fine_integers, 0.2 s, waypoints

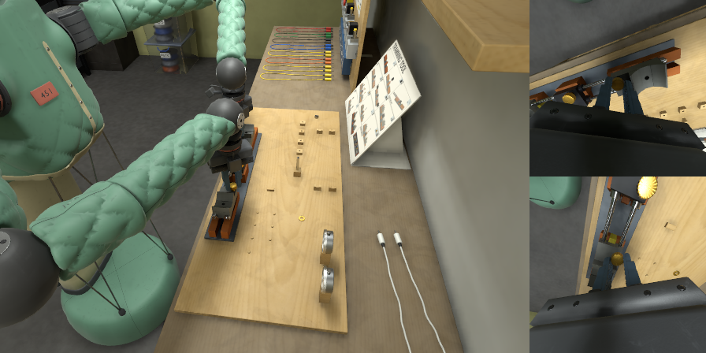R 664 -109 101, 0 -2 -100, 84 55 -1, 21. L 627 123 101, 1 1 -100, 53 85 1, 21. Base. Camera 867 -743 720, -13 73 -67, 99 15 -3
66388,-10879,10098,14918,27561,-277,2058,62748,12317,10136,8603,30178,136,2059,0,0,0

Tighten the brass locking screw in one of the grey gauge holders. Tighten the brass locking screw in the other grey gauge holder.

66368,-10442,10073,17890,25789,28,1059,62758,11984,10017,11952,29002,64,1056,-1,-3,-3
